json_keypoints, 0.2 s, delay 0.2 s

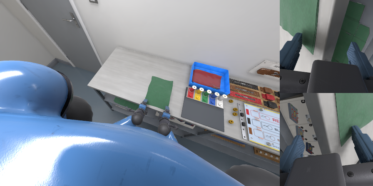R 375 -87 801, 72 0 -69, 69 0 72, 89. L 374 92 803, 72 0 -69, -69 0 -72, 86. Base. Camera 90 23 1564, 44 17 -88, 36 -93 0
{"right": {"points": [288.7, -86.1, 884.0, 337.5, -86.5, 761.4, 413.2, -86.9, 840.5]}, "left": {"points": [287.4, 91.1, 886.0, 337.1, 91.5, 764.7, 410.5, 91.6, 840.8]}, "base": [0.0, 0.0, 0.000]}

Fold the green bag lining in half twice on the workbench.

{"right": {"points": [260.7, -86.7, 879.3, 309.3, -87.0, 756.7, 385.2, -87.5, 835.7]}, "left": {"points": [261.3, 91.9, 881.2, 310.8, 92.3, 759.8, 384.3, 92.3, 835.8]}, "base": [0.0, -0.1, 0.000]}
